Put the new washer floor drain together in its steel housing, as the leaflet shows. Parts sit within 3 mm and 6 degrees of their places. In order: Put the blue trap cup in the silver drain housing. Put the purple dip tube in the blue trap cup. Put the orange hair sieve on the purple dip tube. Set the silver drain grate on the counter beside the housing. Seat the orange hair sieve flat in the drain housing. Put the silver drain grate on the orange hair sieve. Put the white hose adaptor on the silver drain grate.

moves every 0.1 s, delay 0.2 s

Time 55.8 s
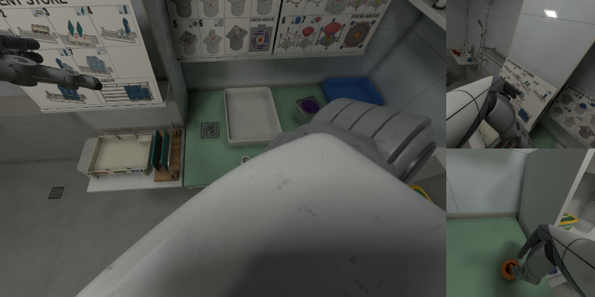C562 R649678338523590538586499449008t516533634i516568635m507547580r489543571e579638252 L447540300538559572588500453104t509510633i525388635m507387635r489387631e400463205

R500499499
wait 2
R503507503
R506515506
R507518508
R506517506
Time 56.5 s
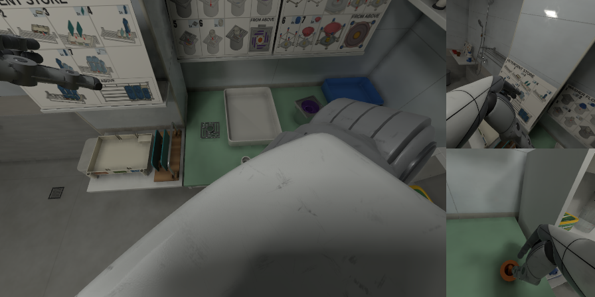C562 R650679337524590537586499449008t516533634i516568635m507547580r489543571e579638253 L447540300538559572588500453104t509510633i525388635m507387635r489387631e400463205

R503512503
R501506500t500501500i500499500
R500502499t500504500i500496500
R499501499
Ri501495500
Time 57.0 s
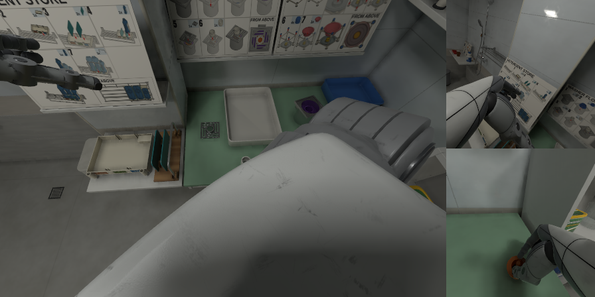C562 R653687341523590537586499449008t516533634i517568635m507547580r489543571e579639257 L447540300538559572588500453104t509510633i525388635m507387635r489387631e400463204

Rt501503500i501495500
Ri501495500
Rt501503501i500501500
Rt500499500i500500499
Rt500503499i500495499m500500499r500500499
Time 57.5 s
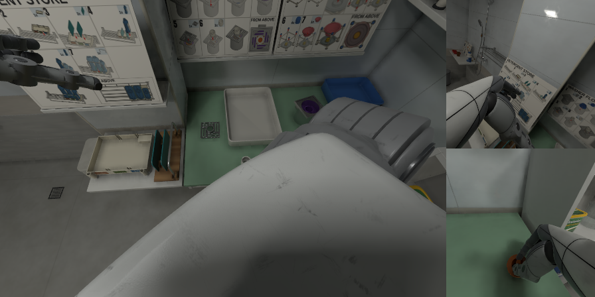C562 R653688341523590538586499449001t516537634i518562636m507547580r489543571e579639257 L447540300538559572588500453104t509510633i525388635m507387635r489387631e400463205

Rt500507497i501490497m500500497r500500497
Rt501509497i502489497m500500496
Rt501510497r500500497
Rt500509497m500500497r500500497
Rt500504499i500496499m500500497r500500497
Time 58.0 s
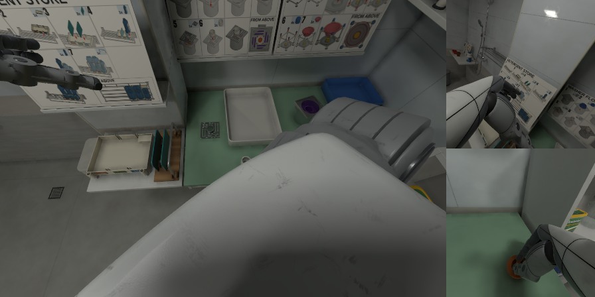C562 R653688341524590537586499449000t517538634i518560635m507547577r489543569e579639257 L447540300538559572588500453104t509510633i525388635m507387635r489387631e400463204

R501498498t500504499m500500497r500500497
R500496499t500504499m500500497r500501498
R498492501t500504499
R496488504
R493483511499497500500e506499505
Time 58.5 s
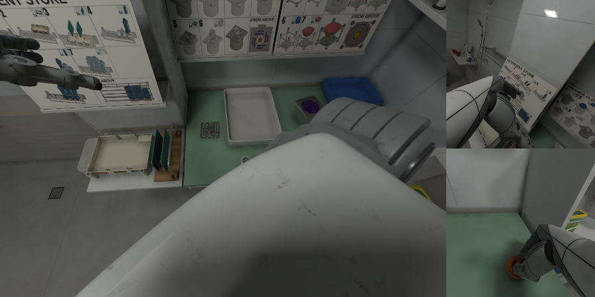C562 R653687341524590537586499449000t517538634i517560636m507547573r489544565e579639257 L447540300538559572588500453104t509510633i525388635m507387635r489387631e400463204

R489478518498495501500e509498508
R484473527496491501500
R479470534495487501500t501505498i501495498
R476468539493484501500
R474467543492482501500t501506498i501494498r500501499e519494529
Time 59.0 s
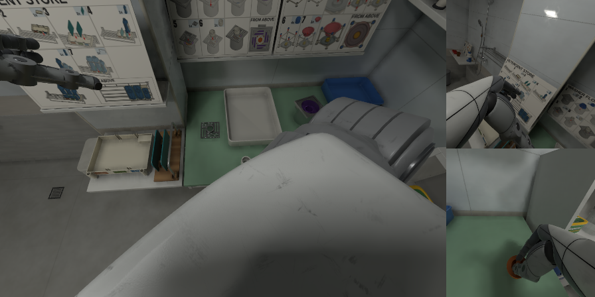C562 R647678350520591536590498455000t516538634i517560636m507547572r489544564e582638261 L447540300538559572588500453104t509510633i525388635m507387635r489387631e400463204

R473468545491480501500t500505499i500495499m500501499e522491532
R473470546491479502500t501506499i501494498e520490536
R472472547492480502500t501507498i501493497m500501498r500500499e516489540
R472473547492481502500t501509498i502492497m500500498r500501498e513488543
R473478545493484501500t501510497i501491497m500500498e508488543
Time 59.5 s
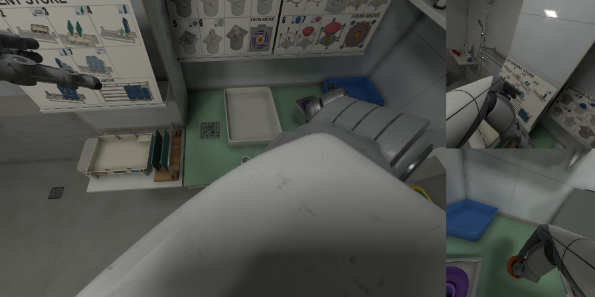C562 R633661373508596526599495489000t516538634i517560636m507548571r489545563e591635277 L447540300538559572588500453104t509510633i525388635m507387635r489387631e400463204

R475484542495487501500t501511497i501490497m500500498r500501498e503489541
R479492535497491501500t501510497
R484499527499495501500t501510497
R491505517t501510497m500500499
R496508508
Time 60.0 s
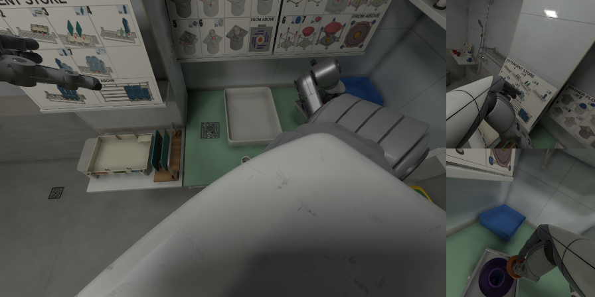C562 R619652396501599516599497516000t517539634i517560635m507549568r489547561e594629299 L447540300538559572588500453104t509510633i525388635m507387635r489387631e400463204

R498506502t501509498i502491497
Rt500505499i501495498
Rt500504499i500496499m500500502r500499501
Rm500499503r500499502
Rm500499503r500499503
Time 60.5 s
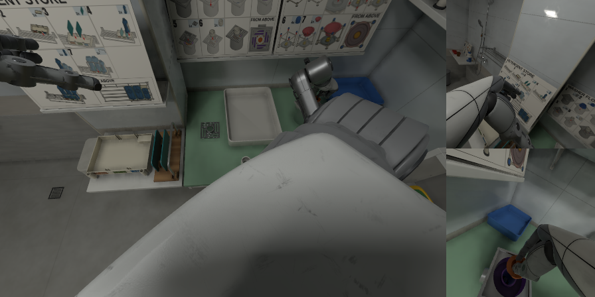C562 R616655401500599515598497518000t516538634i518560635m507549568r489547561e592629303 L447540299538559572588500453104t509510633i525388635m507387635r489387631e400463204

Ri501495498m500499502
hold
hold
R500505498
R501512498
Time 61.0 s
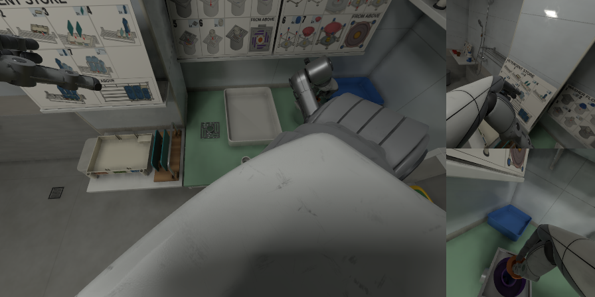C562 R616655401500599516598497518000t516538634i517560635m507547571r489545564e592629303 L447540299538559572588500453104t509510633i525388635m507387635r489387631e400463204

R501516498
R500516500500500500500
R500513500
R500510499e501500499
R500507498
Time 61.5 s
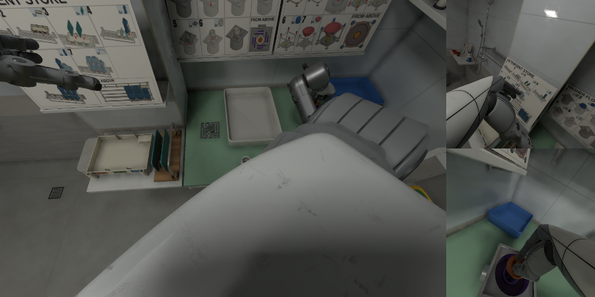C562 R616662402500599515598498518000t516538634i518560635m507547571r489545564e590630302 L447540299538559572588500453104t509510633i525388635m507387635r489387631e400463204

R500504499
R500501500
R499500501
R499499502
R499499502
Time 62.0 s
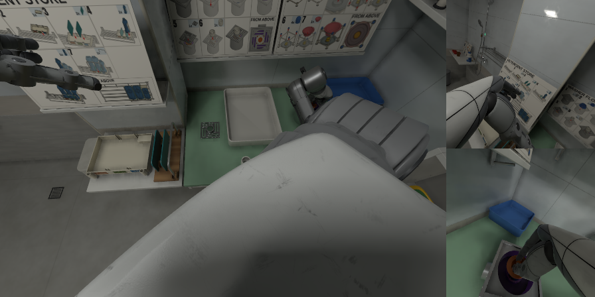C562 R616666402500599515598498518000t516538634i518560635m507547571r489545564e590631302 L447540299538559572588500453104t509510633i525388635m507387635r489387631e400463204

R500500500502500500500
R501502497506500501500
R501504493511500502500
R501506491514500503500t501506498m500500501
R502509490515500503500t501507498i501495499
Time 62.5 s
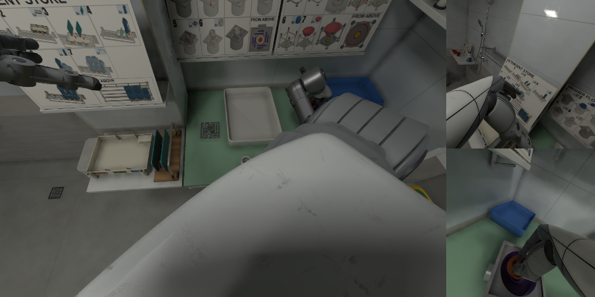C562 R616667403499598519598497518000t516538634i518560635m507547571r489545564e590631300 L447540299538559572588500453104t509510633i525388635m507387635r489387631e400463203

R502511491514500502500i501495498m500501499r500500499
R503512493510500502500t501509497i500495498m500501497r500501498
R502513496506500502500t501511497i500496498r500501497
R503511497t502513497i501495499m500500498
R503509497500500500500t501513496i501494498m500500498
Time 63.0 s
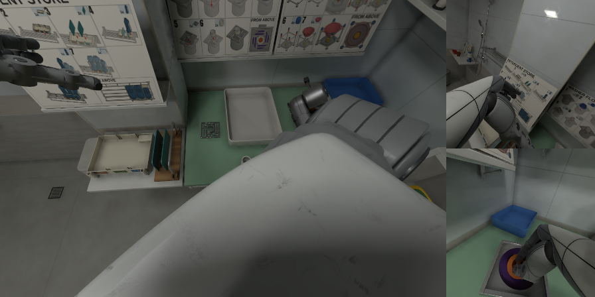C562 R616670401495591542598498518000t516536634i518556634m507548571r489546563e588636288 L447540300538559572588500453104t509510633i525388635m507387635r489387631e401463205

Rt501513496
Rt501513497
Rt501513497
Rt501514496
Rt501513496
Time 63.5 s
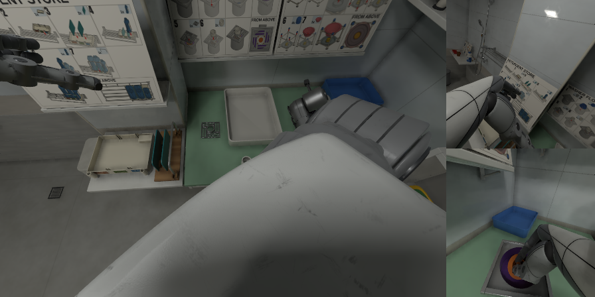C562 R617670401495589545598497518000t516535634i519554633m507548568r489546561e588636286 L447540300538559572588500453104t509510633i525388635m507387635r489387631e401463205

R503506497t501513496
R503503497
R503501497
R503499497
R504499498
R504500498t501513497
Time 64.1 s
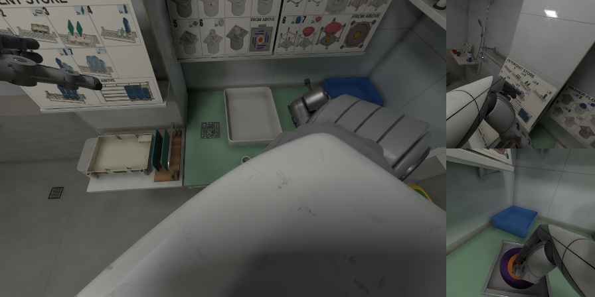C562 R616670400494590544598498518000t516536634i518555634m507548568r489546561e587636285 L447540300538559572588500453104t509510633i525388635m507387635r489387631e401463204

Rt501513497
R503501498t501513497
Rt501513496
Rt501513496
Rt501512496i501493497
Rt501512496
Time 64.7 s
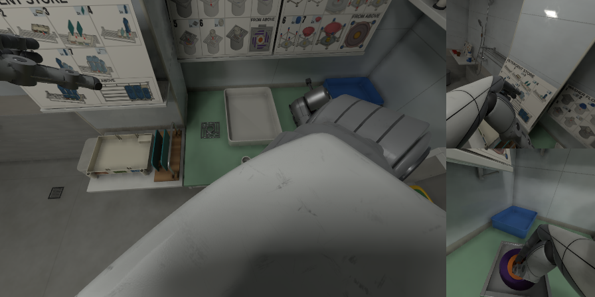C562 R617669400494590544598498518000t516536634i518556634m507548568r489546561e588636286 L447540300538559572588500453104t509510633i525388635m507387635r489387631e401463204

Rt501512497
Rt501512497
Rt501513497
Rt501513496
R501501498t501512496
R499500498t500512496
R498499498t500512497
R497498498500500501500t500511497
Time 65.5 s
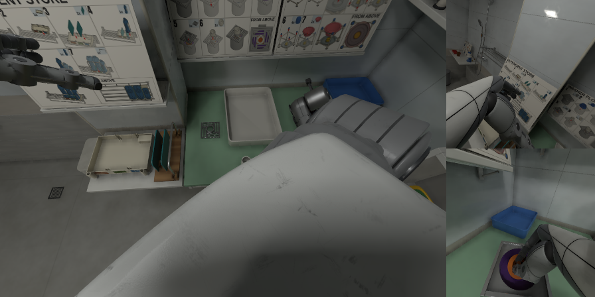C562 R617669400494590544598498518000t516536634i518556634m507548568r489546561e588636286 L447540300538559572588500453104t509510633i525388635m507387635r489387631e401463204

R497497499500500503500t500511497e503498502
R499497499499499506500t500510497i502490496
R502497499498497509500t500510497
R504498500498496510500t500510497
R505500500497494511500t500510497
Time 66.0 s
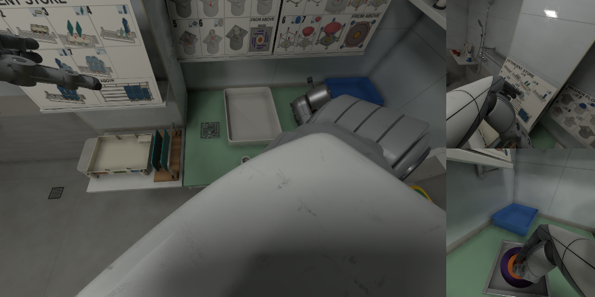C562 R616669400488590543598504519000t516537634i518557634m507548568r489546561e589635286 L447540300538559572588500453104t509510633i525388635m507387635r489387631e400463204

R505501500497493511500t500510497
R505501500498493510500t500510497
R504501500498494508500t500510497
R503502500497495506500t500510497
R502503499497496503500t500510497
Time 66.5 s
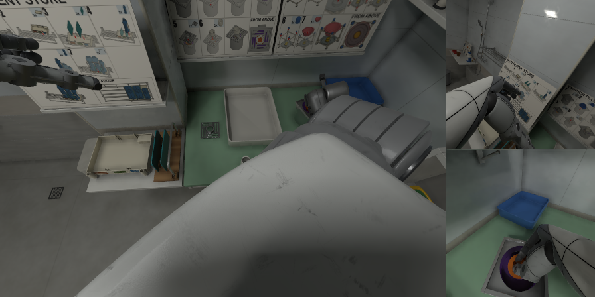C562 R617670401466587536593524529000t516537634i518557634m507548568r489546561e595631287 L447540300538559572588500453104t509510633i525388635m507387635r489387631e400463204

R501503499498498501500t499510497
R500503499t499510497
R500502499t499510497
R500502498t499510497
Rt499510497
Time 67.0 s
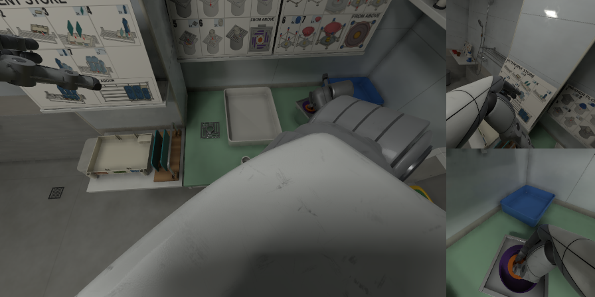C562 R618672401461587531590529532000t516537634i518557634m507548568r489546561e598629289 L447540300538559572588500453104t509510633i525388635m507387635r489387631e400463204

Rt499510497
Rt499510497
Rt499510497
Rt499510497
Rt499510497
Rt500505499i501494498
R500498499t500501500i500499500
Rt500499500i500501500
R499497499
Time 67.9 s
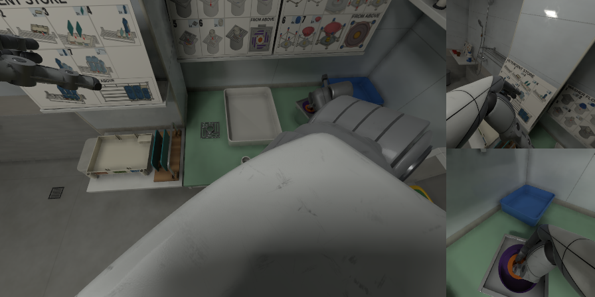C562 R618673401461587531590529532000t516537634i519557634m507548568r489546561e598629289 L447540300538559572588500453104t509510633i525388635m507387635r489387631e400463204

R499494499t500499500i500502500
R500489499t500498500
R500484498t499496500i499503500
R500478498t499492500i499509500m500500502r500499502
R496478498t498487500i498516500m500499505r500499505e508494501
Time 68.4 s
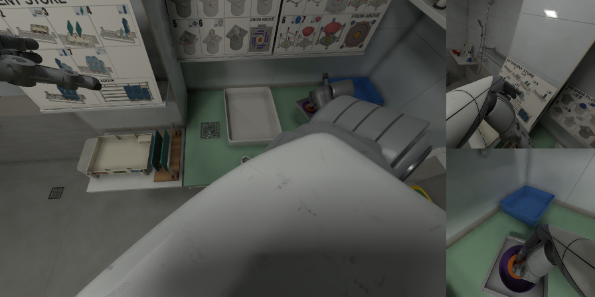C562 R618670401461587531590529532001t516536634i519559634m507548568r489546561e598629289 L447540300538559572588500453104t509510633i525388635m507387635r489387631e400463204

R489482498t498488500i498516501m500499504r500497507e504497500
R478488496500498500500t498490500i499513501m500499507r500498507
R466492494501495500500t499492500i500510501m499500507r500499505
R455494494502490499500t499496500m499500506r500500503
R445496492502486499500i500504500m500500504r500500502
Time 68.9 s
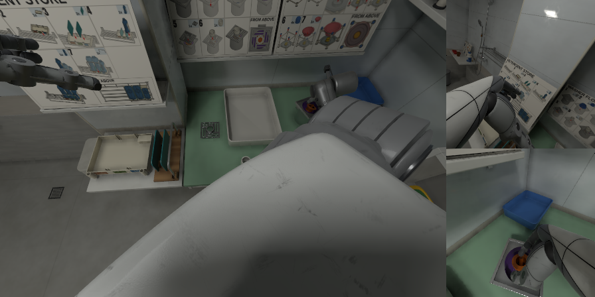C562 R613661400461587531590528533023t514522634i516577635m507547573r489543568e600628288 L447540300538559572588500453104t509510633i525388635m507387635r489387631e400463204

R440497491503482499500m500500502
R438499491504479499500e495505489
R437501491504477499500e498502492
R437503491504475498500
R437504491504474498500
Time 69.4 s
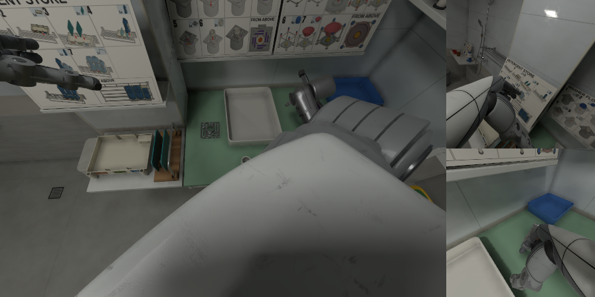C562 R583660396457587524578523557031t513518634i516583635m507547580r489543571e595632283 L447540300538559572588500453104t509510633i525388635m507387635r489387631e400463204

R438505491504473498500
R437505491505473499500
R437506491505473499500
R437508491505474498500e498499515
R437510491504475498500e496500519
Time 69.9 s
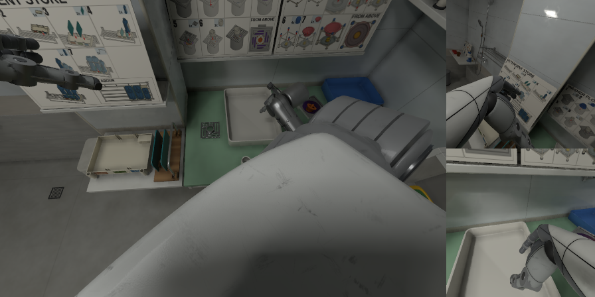C562 R549662391453588509544515589031t513518634i516583635m507547580r489543571e593633282 L447540300538559572588500453104t509510633i525388635m507387635r489387631e400463204

R438512491504476499500
R438514491504477499500
R440516491503480499500
R443519491503483499500
R450522491502487499500
